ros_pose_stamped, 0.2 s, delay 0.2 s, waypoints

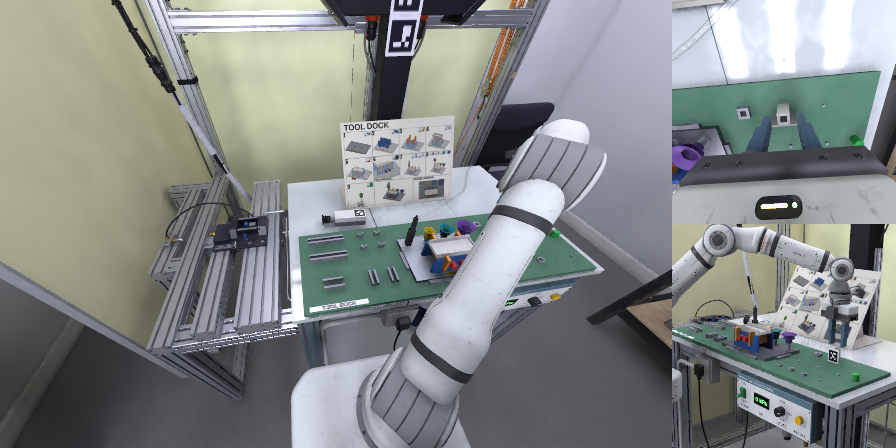R 482 -497 79, -1 0 -100, 0 -100 0, 36. Camera 5 136 562, 71 -12 -70, -16 -99 0
pose: {position: {x: 0.4823, y: -0.4969, z: 0.0787}, orientation: {x: 1.000, y: 0.002, z: -0.003, w: 0.002}}
gripper: {position: 0.0363}

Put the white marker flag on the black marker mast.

pose: {position: {x: 0.4825, y: -0.4960, z: 0.0781}, orientation: {x: 1.000, y: 0.007, z: -0.002, w: 0.003}}
